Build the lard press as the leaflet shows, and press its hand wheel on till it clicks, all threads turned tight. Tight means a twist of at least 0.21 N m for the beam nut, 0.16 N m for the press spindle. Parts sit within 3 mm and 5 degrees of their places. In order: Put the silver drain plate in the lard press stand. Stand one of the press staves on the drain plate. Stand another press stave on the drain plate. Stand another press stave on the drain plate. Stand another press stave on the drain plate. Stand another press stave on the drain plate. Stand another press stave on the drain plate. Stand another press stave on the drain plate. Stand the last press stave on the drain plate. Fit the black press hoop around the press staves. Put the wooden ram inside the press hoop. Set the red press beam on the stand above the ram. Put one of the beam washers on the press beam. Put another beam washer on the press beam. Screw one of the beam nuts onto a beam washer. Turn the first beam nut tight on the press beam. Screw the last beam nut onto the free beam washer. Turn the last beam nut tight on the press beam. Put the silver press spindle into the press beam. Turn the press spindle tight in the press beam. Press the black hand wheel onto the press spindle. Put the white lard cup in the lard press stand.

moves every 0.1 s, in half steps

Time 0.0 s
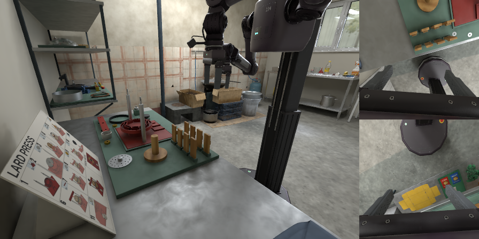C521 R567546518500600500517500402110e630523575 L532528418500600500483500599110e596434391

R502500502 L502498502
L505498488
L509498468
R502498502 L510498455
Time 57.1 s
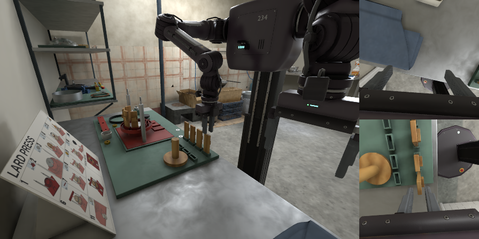C521 R530578416500600500585500552024e486470460 L561548322500600500434500575110e629455340

R500514504
R500530506
R500536506
R498532504498500500476
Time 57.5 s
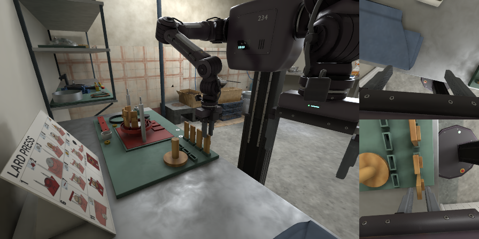C521 R530584416500600500585500552024e486474460 L561548322500600500434500575110e629455340

R500518504
R500504502
hold
hold
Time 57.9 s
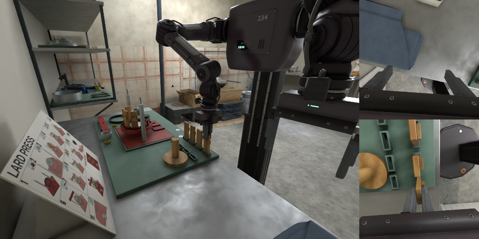C521 R530586416500600499585500552009e486475460 L561548322500600500434500575110e629455340

hold
R500496504
R500478504
R498456502e498468502
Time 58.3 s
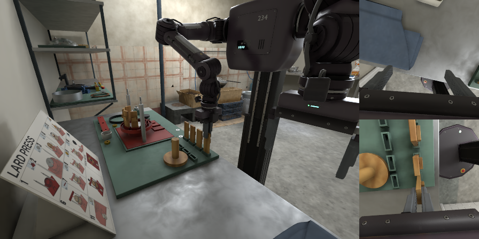C521 R530583416500600499585500552009e486474460 L561548322500600500434500575110e629455340

R490434502500496500500
R474420503502492500500
R442420509502482500500
R415430514500470500500
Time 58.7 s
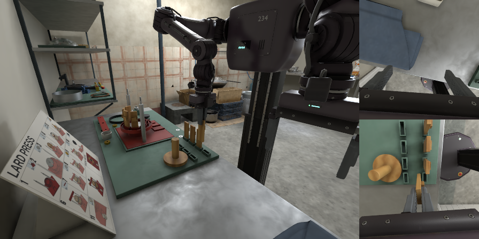C521 R521566417500600500579500561009e483462467 L561548322500600500434500575110e629455340

R397444523500464500500e479448575
R389456533500462500500e485456575
R392468545500460500500e489466577
R396476555500458502500
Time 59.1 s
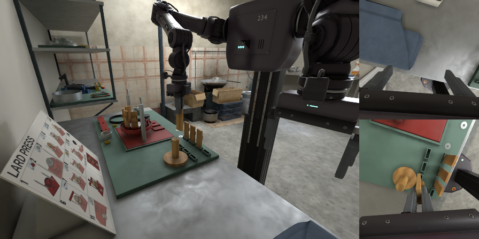C521 R497557424500600500557500582009e479452485 L561548322500600500434500575110e629455340

R401484565500456502500
R407490576500456500500e494512590
R416498586500458500500e496532596
R424506592500460502500e504530588
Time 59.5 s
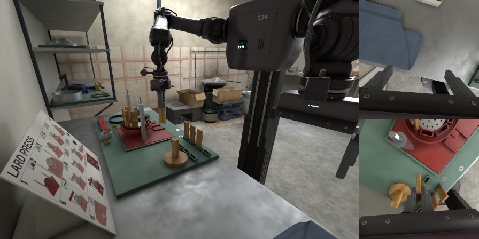C521 R476556441500600500528500596009e478454506 L561548322500600500434500575110e629455340

R444516579500468502500e507526566
R465520556500478500500e506526544
R483514529500488500500e503518518
Re500506500
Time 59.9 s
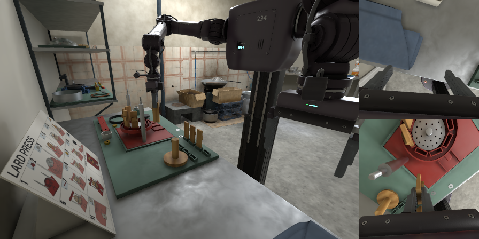C521 R469560452501600499514501599009e479459518 L561548322500600500434500575110e629455340

hold
R504498500
hold
hold
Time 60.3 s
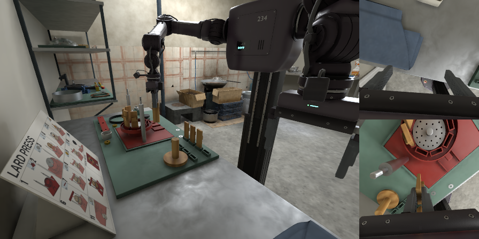C521 R469559451500600500514500599009e479459518 L561548322500600500434500575110e629455340

B499496500
B498485501
B497471501
R496500510500500500500 B496460501
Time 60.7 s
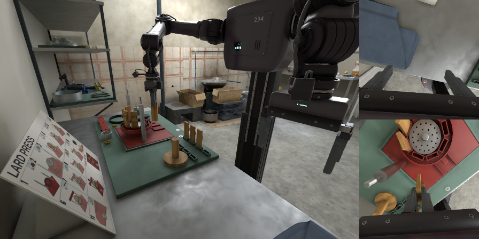C521 R465559457500600500514500599009e476459523 L557549328500600501434499575110e626455345

B495457501
B495461501
B496473500
hold
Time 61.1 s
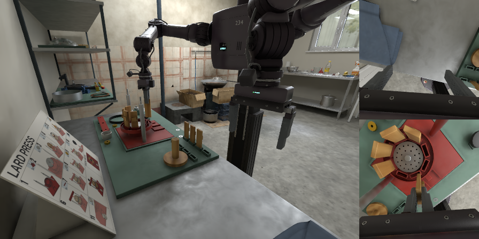C521 R454560473501600499514501599009e466459537 L546547344501600499434501575110e616455359

R513494485
hold
hold
hold
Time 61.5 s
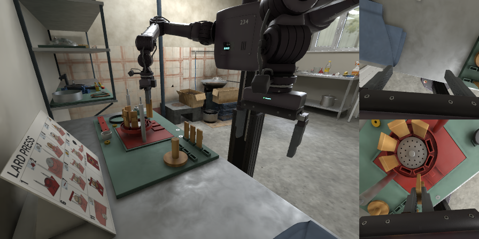C521 R457559468500600501513499599009e466459535 L550549339500600501433499575110e617455359

hold
hold
hold
hold
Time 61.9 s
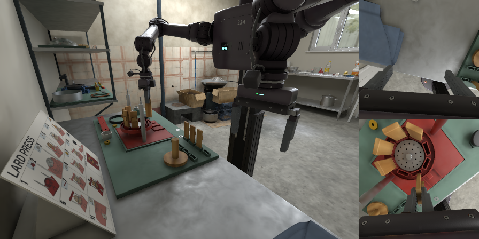C521 R456560470500600500514500599009e466459537 L548548341500600500434500575110e616455359

hold
R481480513500490500500
R453468530500480500500
R428486545500470500500 L500496506
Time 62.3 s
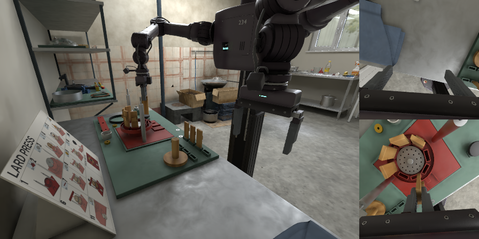C521 R449556473500600500503500600009e467458539 L549548340500600500434500575110e617455359

R416514554500464500500
R432536541500472500500e496522498
R459544524500482502500e494528494
R484528511e496518494
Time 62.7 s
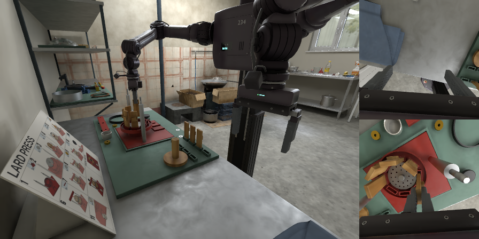C521 R436564481500600500484500599009e467462541 L548548341500600500434500575110e616455359

hold
hold
R504498502
R502502502
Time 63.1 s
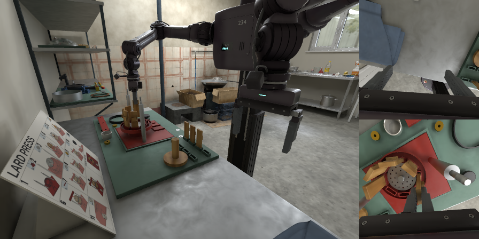C521 R436564481500600500484500599009e467463541 L549548341500600500434500575110e617455359

R502512502
R502524502
R502532500e493524488
R502532500
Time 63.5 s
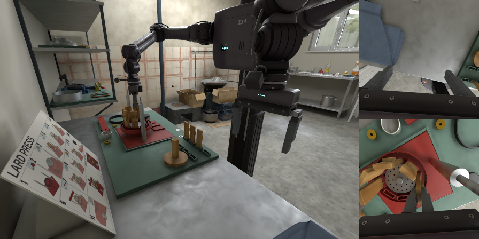C521 R436570481500600501484499599009e466466540 L548548341500600500434500575110e616455359

R502522504
hold
R504502502
hold
R502502502500500500512
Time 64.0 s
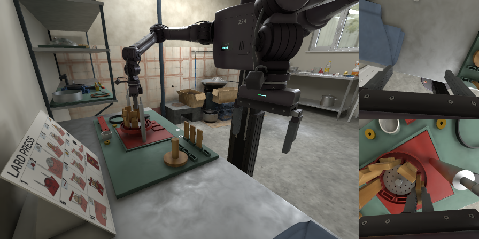C521 R436571481499600500484500599009e466467540 L548548341500600500434500575110e616455359

hold
hold
hold
hold
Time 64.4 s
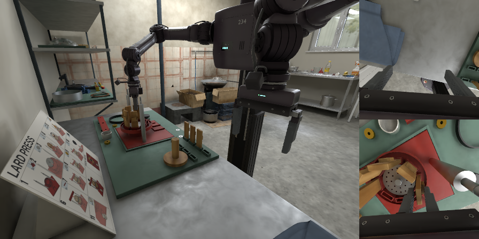C521 R436572481500600500484500599021e466467540 L548548341500600500434500575110e616455359

hold
R504490500500500500503
R506458500
R512426493500504500500
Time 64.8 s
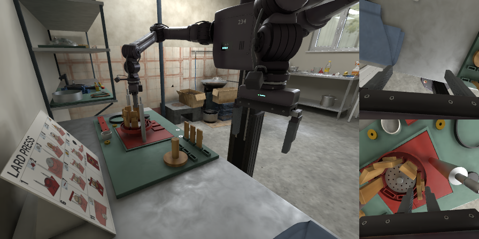C521 R436566481500600500485500599024e467466541 L548548341500600500434500575110e617455359

R545422474500516500500
R580436454500530500500
R601460439500538500500e493484474
R609482433500542500500
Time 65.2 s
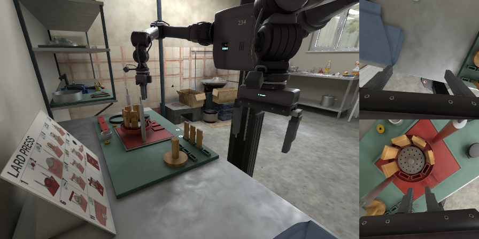C521 R454554470499600500508500600024e467462541 L548548341500600500434500575110e617455359

R611500433502542498500
R613508433500542498500e482490419
R611516433500544500500e484486409
R609520435500544500500e488500402
